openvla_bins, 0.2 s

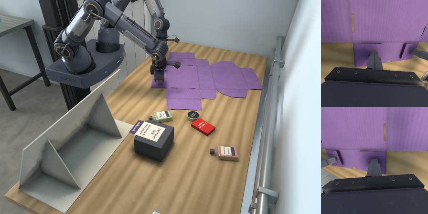R -3 -130 1237, 2 53 85, -4 85 -53, 0. L 5 -238 1368, -1 95 31, -4 31 -95, 0. Base. Camera 1459, 0 -78 -62

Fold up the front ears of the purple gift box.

118 122 137 127 136 135 1 124 121 136 129 134 135 12 128 128 128
